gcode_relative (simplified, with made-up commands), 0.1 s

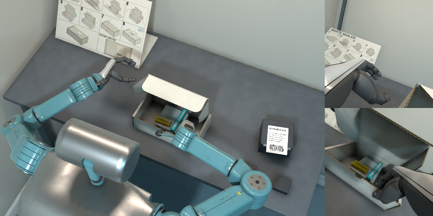R 488 -56 865, -10 21 -97, 99 5 -9, 0, tips 16 40 124, 23 52 125, 4 52 124. L 605 216 972, 54 -72 -43, -83 -55 -12, 50, tips 15 -14 125, 21 -80 125, 4 -80 125. Base. Camera -263 -436 2454, 45 27 -85, 50 -87 -1

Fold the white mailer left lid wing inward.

T1 G91 G1 X0.0 Y0.0 Z0.0 A0.0 B0.0 C0.0 S0.1
T2 G91 G1 X0.0 Y0.0 Z0.0 A0.0 B0.0 C0.0 S50.8
